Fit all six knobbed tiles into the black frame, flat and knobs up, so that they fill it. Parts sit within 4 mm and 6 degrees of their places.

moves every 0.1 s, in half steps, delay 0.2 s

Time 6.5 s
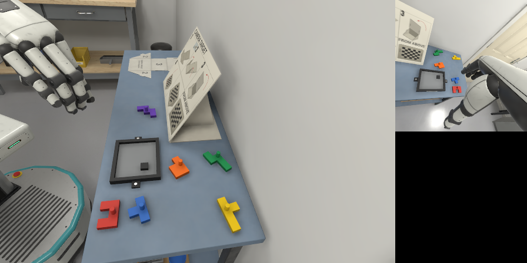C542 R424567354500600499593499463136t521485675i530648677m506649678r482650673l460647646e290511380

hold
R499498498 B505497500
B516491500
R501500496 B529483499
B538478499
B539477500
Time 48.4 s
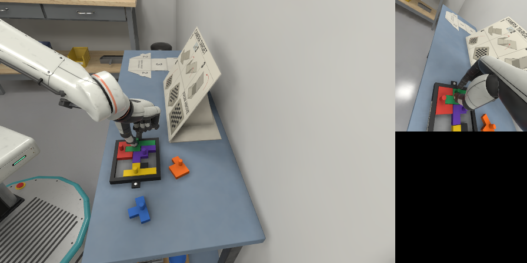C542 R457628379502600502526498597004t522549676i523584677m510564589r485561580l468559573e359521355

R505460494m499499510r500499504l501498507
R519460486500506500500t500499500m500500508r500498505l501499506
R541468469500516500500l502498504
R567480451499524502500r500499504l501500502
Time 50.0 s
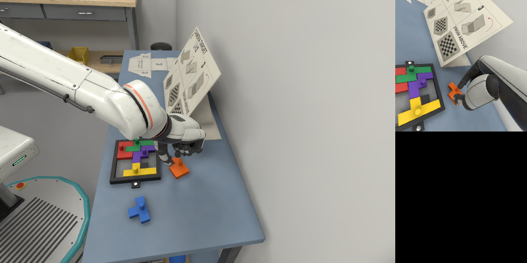C542 R489622355500600500560500580006t521546677i522586678m509562606r486557594l469555584e375533347

R498506501
R498514499
R498522499
R498524499
R498522501
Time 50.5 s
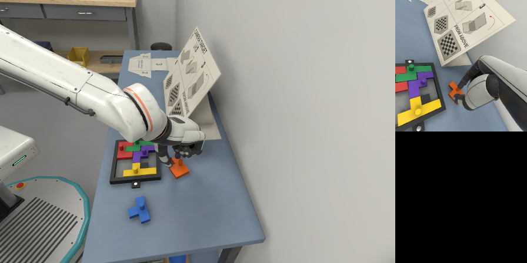C542 R489624355500600500560500580006t521546677i522586678m509562606r486557594l469555584e376533347

R498526499498500501500i500502500
R497526497
R494526495i499505502
Ri499506502
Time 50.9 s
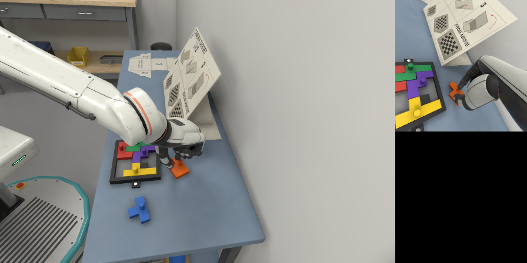C542 R490626356501600501560498580005t521546677i523583677m509562606r486557594l469555584e376534347

Ri498507503
Ri499508503
R494530493495500506500
R491534490i498509502
R491540492496500507500i498509502
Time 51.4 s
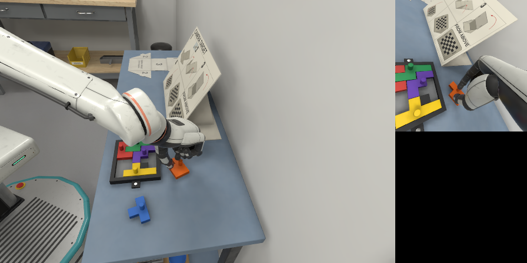C542 R490626356502600501560498580005t521546677i523583677m509562606r486557594l469555584e376534347

R493548492i498509502
R494552493
R493554492i498510503
hold
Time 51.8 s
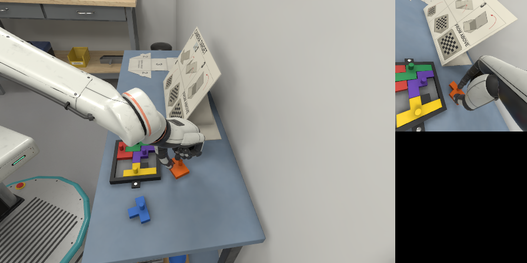C542 R489626356501600501560498580005t521546677i522584677m509562606r486557594l469555584e376534347

Ri498511503
Ri498512503
hold
Ri498513503
R493558492493500511500
R491562490491498511500i498513503
R491568490491498511500i498514504
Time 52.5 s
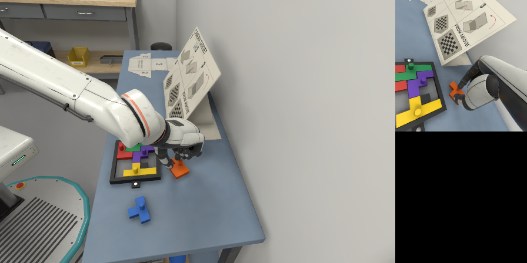C542 R489626356502600502560497580005t521546677i522584677m509562606r486557594l469555584e376534347

R491574490491500511500
R491580490
R490584488i497515504
hold
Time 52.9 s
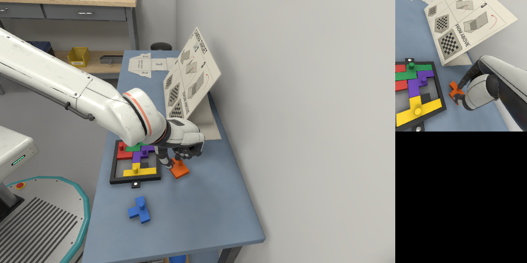C542 R489626355501600501560499580005t521546677i522584677m509562606r486557594l469555584e377534347

R504504499500500500500i497517504
hold
hold
Ri501494498
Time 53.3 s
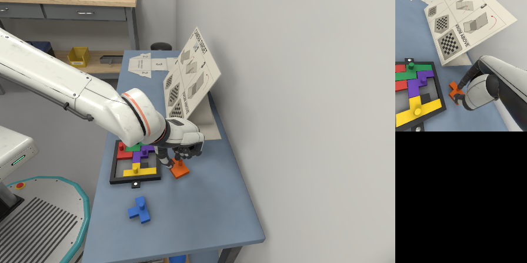C542 R490625355503600502560497580008t521546677i521590680m509562606r486557594l469555584e376534347

Ri501491498
R496502499i502489497
R498496499i501491498
R498488501i501493498
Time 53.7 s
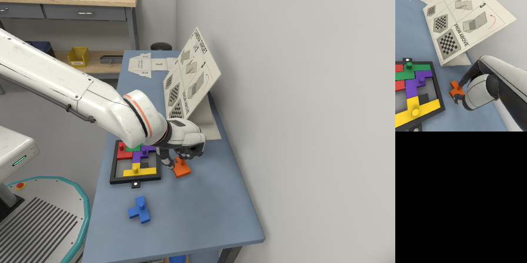C542 R490626356502600502560497580010t521546677i521593680m509562606r486557594l469555584e376534347

R503480503499498502500i500497499
R509478508499496502500i500501500
R519486513499494502500
R524492518497490503500
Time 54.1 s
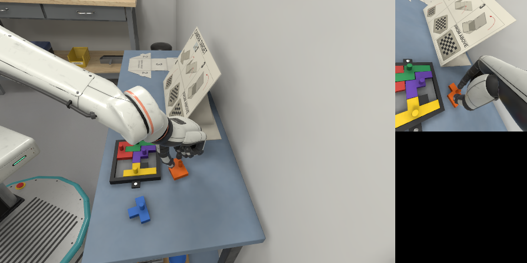C542 R491624356501600501560499580005t521546677i522584677m509562606r486557594l469555584e376534347

R522498517499490502500
R516502512498494501500
R507504504
R501502502500500500500
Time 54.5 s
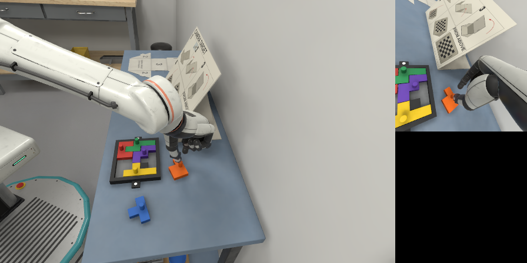C542 R495622359499600499554501584006t521546677i522585678m509562606r486557594l469555584e382540348

R498500499
hold
hold
R497498497
R495498497
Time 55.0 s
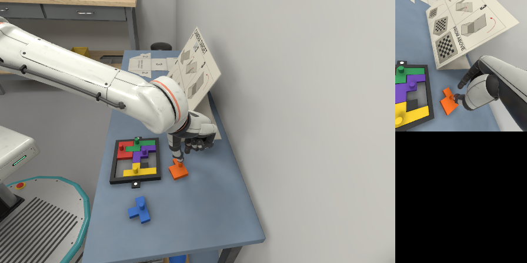C542 R497623360499600499554502584006t521546677i522585678m509562606r486557594l469555584e384541348

R492498494
R489500491502500499500
R488508489
R488516489
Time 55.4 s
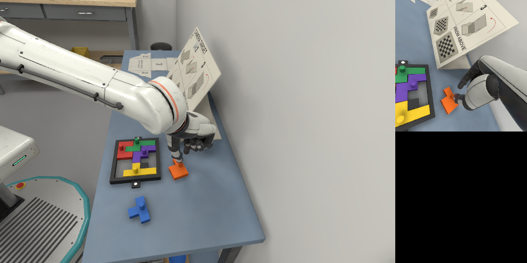C542 R496623359499600499554502584006t521546677i522585678m509562606r486557594l469555584e383541348

R491520492
R494522493
R495520497
R498514499
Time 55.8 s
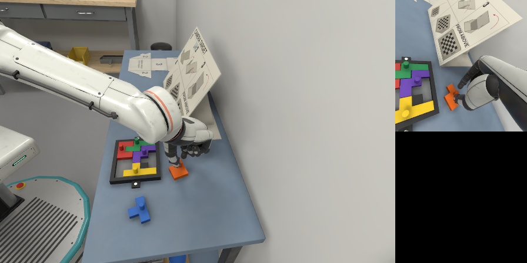C542 R494627357499600499554501584006t521546677i522585678m509562606r486557594l469555584e382540347

R498506501
hold
hold
hold
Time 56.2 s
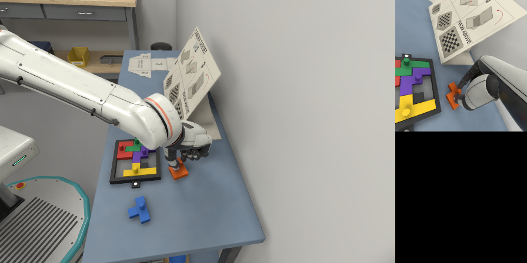C542 R494630357499600499554501584006t521546677i522585678m509562606r486557594l469555584e383541347

R498498499t500505500i500497501
hold
Rt500505500i500495500
Rt500505500i501493500
Rt501503499i501495499
Rt501509497i502489496m500500497r500500497l501501498
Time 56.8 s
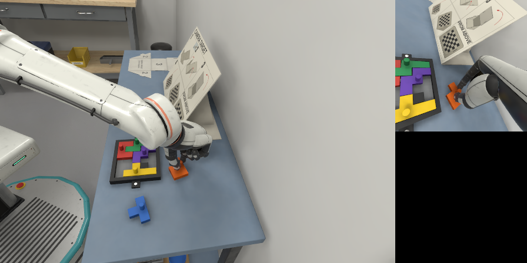C542 R494630357499600499554501584001t521551677i522583679m509562606r486557594l469555584e383541347

Rt502517494i503483493m500499495r500500496l501501496
Rt502520493i503482493r500500496
R498492499i503482493m500500495r500500496l501501496
R498482499m500500495r500500496l501501497
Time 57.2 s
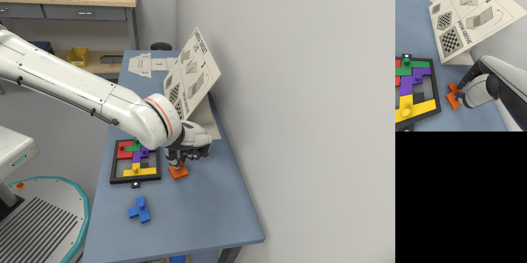C542 R494630357499600499554501584000t521551677i523580678m509562603r486557591l470556582e383541347

R498466499499502498500r500501496l501501497
R496454499499506498500m500500496r500501496l500501497
R489448499500516500500m500500496r500501496l500501497
R483450499500530500500
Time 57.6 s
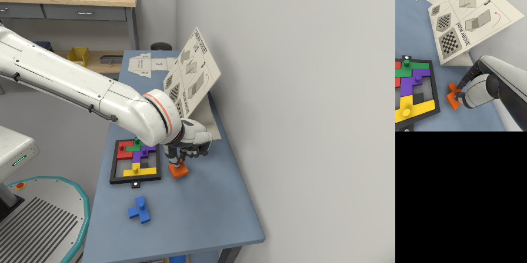C542 R494626357499600499554501584000t521552676i523580678m509562597r486557587l470557578e382539347

R479460498500544500500m500500496r500501496l500501497
R472476498500554500500
R470490496500558500500m500501497r499502498l500501498
R470496496498558499500
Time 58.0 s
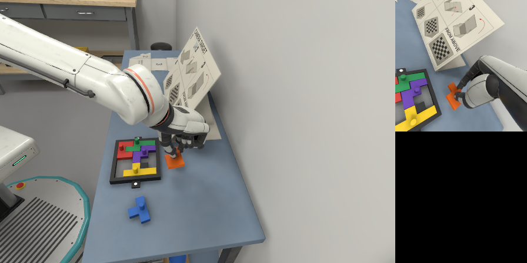C542 R491616357499600500571501570000t521552676i523580678m509562593r486558582l470558574e372530349

R472498498498556499500m500502498r499502499
R474498497498550499500
R476498497498546501500
R479498498496544501500
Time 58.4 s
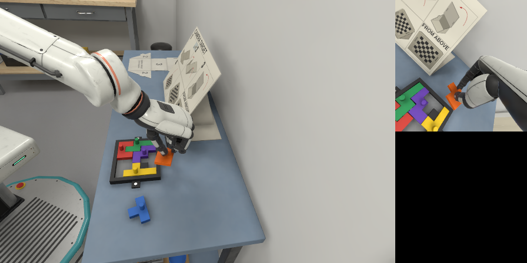C542 R485615357499600501594500533000t521552676i523580678m509563590r486560580l469559573e358521354

R479498498496542501500
R479498498496540501500
R479498498498542501500
R478498496496542501500
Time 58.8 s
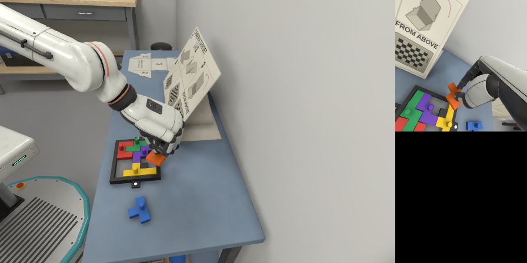C542 R481615356499600501600501499000t521552676i523580678m509565589r486561580l469559572e351517357

R476498497496544501500
R476498497496548501500
R474500497496554501500
R474498495496558501500
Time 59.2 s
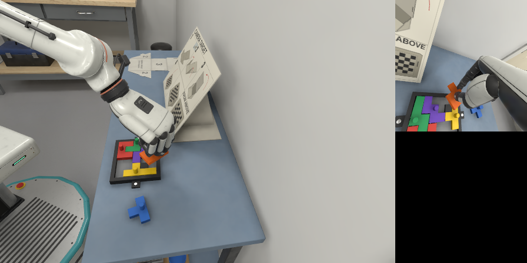C542 R476615356500600502594501467000t521552676i523580678m509565589r486561580l469559572e346515360

R472498496496562501500
R469498495497566503500
R467498495497568503500
R465500496499570502500
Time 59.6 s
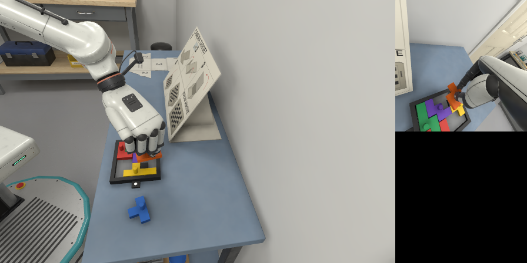C542 R471615355501600502572501430000t521552676i523580678m509565589r486561580l469559572e346515363

R466500498499570502500
R468500497497570505500
R467500495499570504500
R465500496499570504500
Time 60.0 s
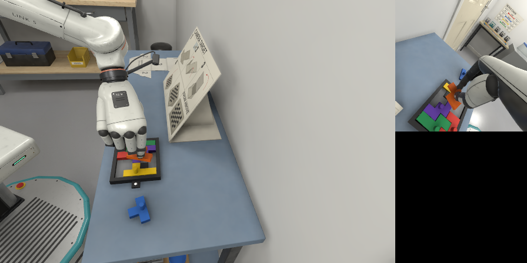C542 R464615355502600502527501404000t521552676i523580678m509565589r486561580l469559572e352518366

R465500496499570504500
R466500498501572504500
R467502495501568504500
R469502495501564504500
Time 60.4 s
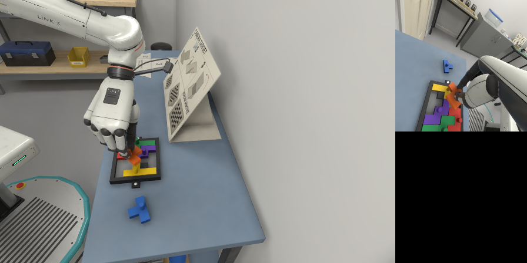C542 R457615354503600500474501403000t521552676i523580678m509565589r486561580l469559572e361522368

R472510498501556504500
R479520498501544502500
R485528498501528502500
R491530498501514502500
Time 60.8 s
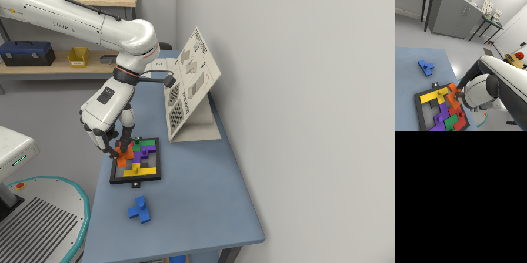C542 R450616354502600500433502426000t521552676i523580678m509565589r486561580l469559572e368527367

R495528497t504518494r500501499
R496520499
R498510499
R498502499
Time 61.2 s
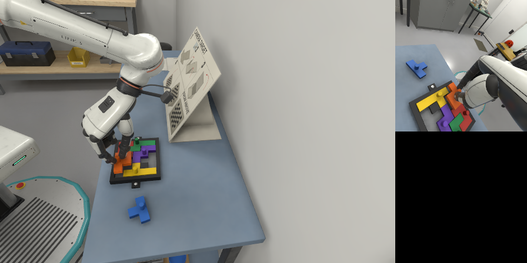C542 R449623353502600499423501436000t521552676i523580678m509565589r486561580l469559572e371529367

R498500499
hold
hold
R498500499501500502500
R498502501499502502500
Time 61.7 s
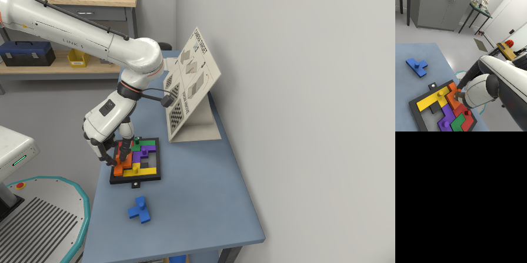C542 R449624353502600500423501436000t522552676i523580678m509565589r486561579l469559572e372529367

R498504501
R498506499
R497508497
R499510498
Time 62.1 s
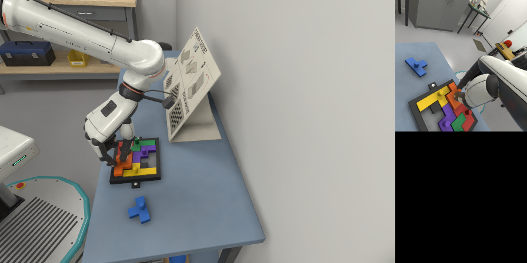C542 R449625354500600499423500437000t522552676i523580678m509565589r486561579l469559572e373530367

R498510501
R498508499
R497506497
R498504499
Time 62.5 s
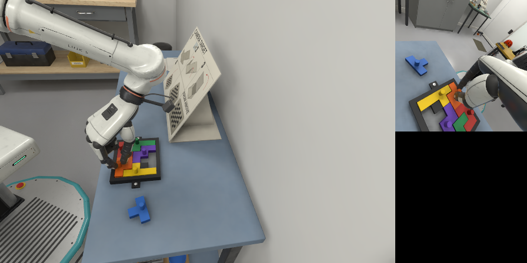C542 R449628354500600499423500437000t522552676i523580678m509565589r486561579l469559572e374531367

R498502499
hold
hold
R498498499
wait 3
Rt502515495i502486495
Rt501506498i501494498
Rt500499500i500501500
Rt500499500i500501500
Rt500498500i500502500
Ri500502500
Rt500497500i499503500
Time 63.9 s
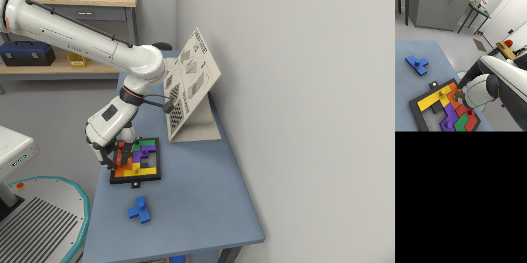C542 R449628353500600499423500437002t522550676i523582678m509564589r486561579l469559572e374531367

Rr501500500l499500500
Rm500498504r501498503l500498503
Ri500501500m500499505r501496505l501497504
Ri500501500m499498511r499497509l502497508
R498490499m499500507r499499506
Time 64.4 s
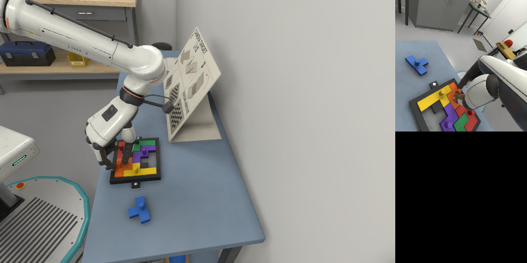C542 R449628353500600499423500437006t522547676i522585678m509564590r487561580l468559573e374531367

R498482499r499499504
R501470496500498500500m500500503r500500503l500500502
R505462490500496500500m500500503r500500503l500500503
R518462470500486500500m500500503r500500503
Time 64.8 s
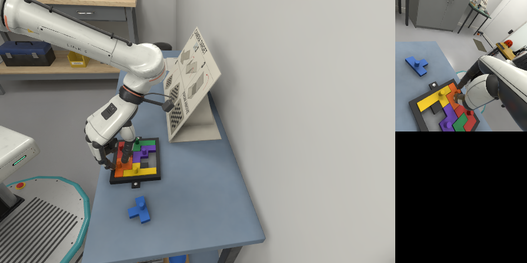C542 R449627353500600499423500437006t522547676i522586678m509562599r486557589l470556581e373531367

R534472446501472502500m500500503r500500503l501500502
R554486421502458499500m500500503l501500502
R565496402502448499500
R565502402499448498500
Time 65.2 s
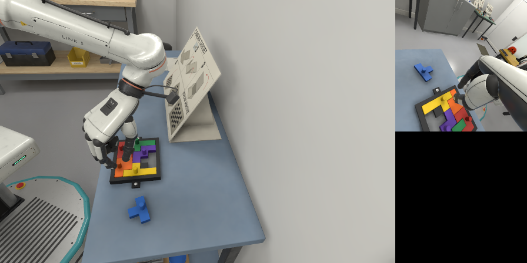C542 R453619347500600499431499428006t522547676i522586678m509562603r486557592l470556584e373530365

R559506410499452498500m500500501
R542510438499466496500
R525510464499480496500
R510508485
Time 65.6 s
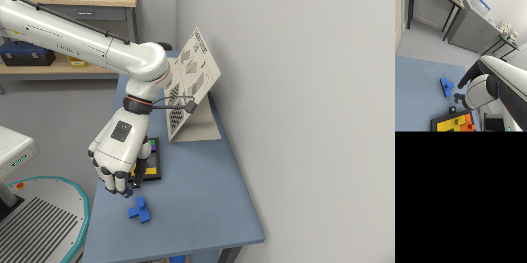C542 R467620326498600501462500408006t522547676i522586678m509562605r486557593l470556585e375532360

R502504493497498497500
R498502499
hold
hold
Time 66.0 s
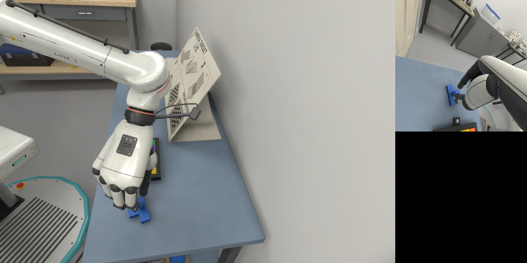C542 R470622321499600500470500404006t522547676i522586678m509562606r486557594l470556585e376532358

hold
R500504500
R500512500
R499522498
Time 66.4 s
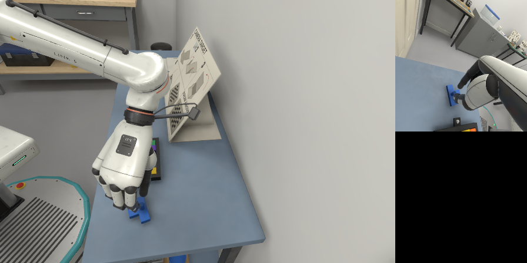C542 R470622321500600500470500405006t522547676i522586678m509562606r486557594l470556585e375532358

R499526498
R498524499
R498516499
R498506499
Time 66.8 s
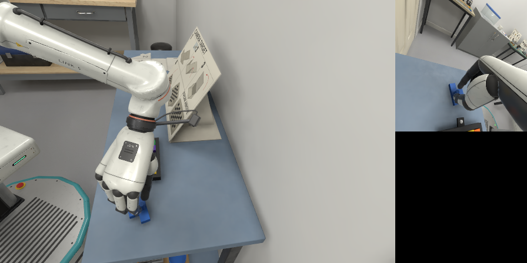C542 R471628321499600500470500405006t522547676i522586678m509562606r486557594l470556585e377533358

hold
hold
Rt500502500i500496500
Rt500504500i501494500
Rt500504500
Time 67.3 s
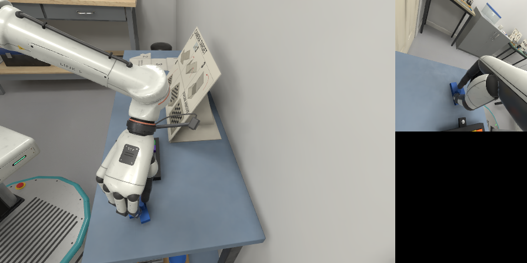C542 R471629321500600500470500405005t522547676i522586678m509562606r486557594l470556585e377534358

Rt500504500i501494500
Rt500503499i500495498
Rt500509497i501489496m500500496r500500497l500500497
Rt501517494i502483493m500499495r500500496l501500496
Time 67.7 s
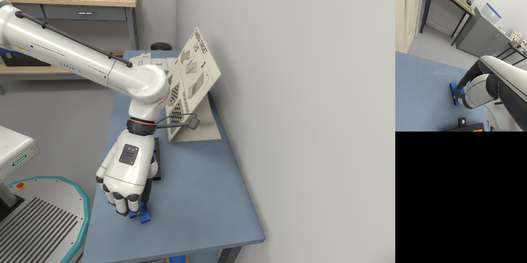C542 R471629321500600500470500405000t522550677i523581679m509562606r486557594l470556585e377534358

Rt502519494i503483494r500500496
R498496499i503482493m500500495r500500496l501501496
R498486501m500500495r500500496
R498474507r500501496l501501497
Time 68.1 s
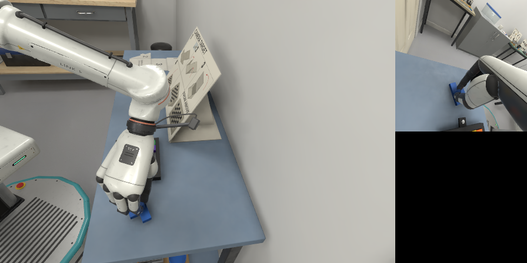C542 R471629321500600500470500405000t521551676i523579678m509561601r486557589l470556581e377534358

R499460523500504500500m500500496r500501496l500501497
R499450546500510500500m500500496r500501496l500501497
R500450584500514500500
R500458615500520500500i503483494m500500496r499501497l500501497
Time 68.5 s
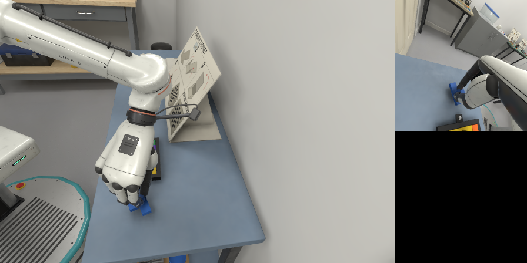C542 R471623325500600500468500405000t521551676i523579678m509562595r486558584l470557577e376533359

R500476627501522502500
R499492623501522502500t503518494m500501497r499502498l500501498
R498510601501518502500
R498524571502512501500
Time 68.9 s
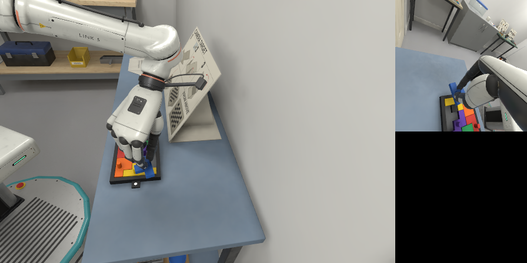C542 R471615349500600499455499411000t521551676i523579678m509562591r486559581l469559573e379536367

R497532538502508501500m500501499r500502498l500500499
R496532516
R497526503
R498518501
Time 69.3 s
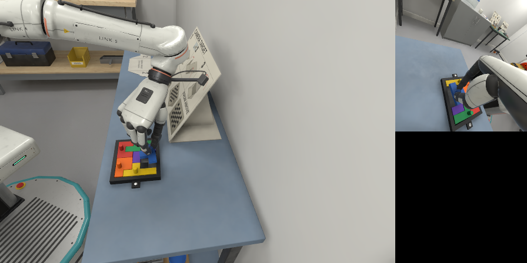C542 R471620362500600499447499415000t521551676i523580678m509564590r486561580l469559572e384542374

R498508499
hold
hold
hold
